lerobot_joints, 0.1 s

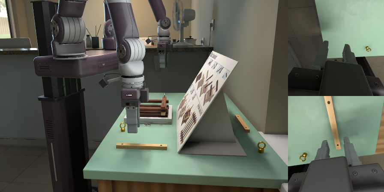R joints 27 30 34 97 0 19 -40, 382 -350 73, 0 0 -100, 22 -97 0, 36. L joints 27 1 37 119 0 24 -29, 296 306 171, -1 0 -100, -3 -100 1, 36. Torso joints 784. Base. Camera 647 -975 338, -34 91 -25, 94 34 -2
{"right_j1.pos": 26.8, "right_j2.pos": 30.4, "right_j3.pos": 33.8, "right_j4.pos": 96.9, "right_j5.pos": 0.4, "right_j6.pos": 18.6, "right_j7.pos": -40.0, "right_grip.pos": 38, "left_j1.pos": 26.6, "left_j2.pos": 0.6, "left_j3.pos": 37.2, "left_j4.pos": 118.9, "left_j5.pos": 0.1, "left_j6.pos": 23.8, "left_j7.pos": -28.5, "left_grip.pos": 38, "t1.pos": 783.6, "forward.pos": 0.0, "left.pos": 0.0, "turn_left.pos": 0.0}

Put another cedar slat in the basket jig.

{"right_j1.pos": 25.5, "right_j2.pos": 35.9, "right_j3.pos": 34.5, "right_j4.pos": 92.8, "right_j5.pos": 0.6, "right_j6.pos": 16.3, "right_j7.pos": -39.0, "right_grip.pos": 38, "left_j1.pos": 26.7, "left_j2.pos": 0.6, "left_j3.pos": 37.2, "left_j4.pos": 119.0, "left_j5.pos": 0.1, "left_j6.pos": 23.8, "left_j7.pos": -28.5, "left_grip.pos": 38, "t1.pos": 783.7, "forward.pos": 0.1, "left.pos": 0.0, "turn_left.pos": 0.0}
